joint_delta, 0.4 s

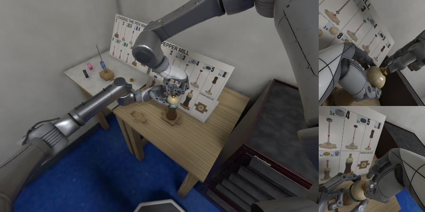R joints 111 34 -115 88 -76 91 -23, 569 -121 198, 0 1 -100, -4 -100 -1, 22, tips 15 31 134, 26 70 135, 6 70 135, -11 43 71. L joints 47 25 -48 80 135 -46 6, 573 -114 144, -66 -75 -2, -75 66 0, 47, tips 13 -19 134, 26 -82 135, 7 -82 135, -11 -47 60. Torso joints 730. Base. Camera 134 -8 624, 64 -7 -76, -11 -99 0

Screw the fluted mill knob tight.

R522525506593380438375491t501505500i500496500m500495500r500500500 L500500500499500499500485t502478496i499511498m499513497r500500500 B500500500
